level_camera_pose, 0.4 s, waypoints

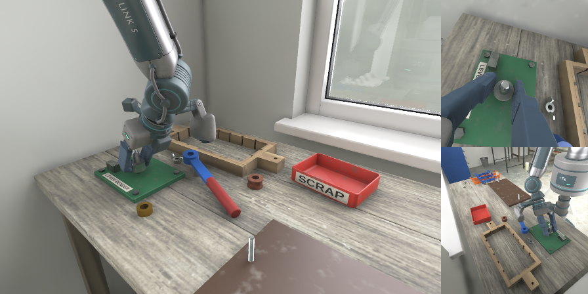R -196 294 583, -42 80 44, 72 0 69, 35. Camera 333, -1 42 91, 100 3 0
R451574396458580544572500569035

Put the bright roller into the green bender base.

R451575396458580544573500569000
